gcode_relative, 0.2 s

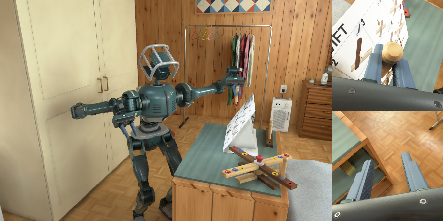R 414 -377 1025, 81 6 -58, 8 -100 0, 41. L 426 357 1138, 69 -44 -57, -54 -84 0, 15. Base. Camera 1525 -856 1544, -81 50 -31, 53 85 -1

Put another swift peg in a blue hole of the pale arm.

T2 G91 G1 X0.0 Y0.0 Z0.0 A0.0 B0.0 C0.0 S0.0
M100 (base) 15.8 -18.4 -4.2
